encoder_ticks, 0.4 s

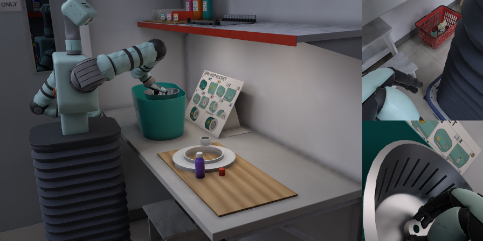R joints 110 11 -98 95 103 -101 160, 411 92 1017, 0 0 -100, 94 -33 0, 19, tips 13 24 104, 20 56 105, 6 55 104. L joints -42 23 -2 125 72 -88 24, 87 244 770, -54 -35 -77, -84 22 49, 81, tips 13 10 103, 18 -89 104, 3 -90 105. Torso joints 318. Base. Camera -94 -1700 1501, 30 91 -29, 94 -33 -5
3294,2176,938,3123,3218,894,3869,19,13,24,104,20,56,105,6,55,104,1572,2311,2029,3473,2862,1042,2319,81,13,10,103,18,-89,104,3,-90,105,318,0,0,2048

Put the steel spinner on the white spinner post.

3290,2170,928,3127,3208,895,3882,4,14,38,100,19,49,103,5,49,102,1572,2311,2029,3473,2862,1042,2318,81,13,10,103,18,-89,104,3,-90,105,318,0,0,2048
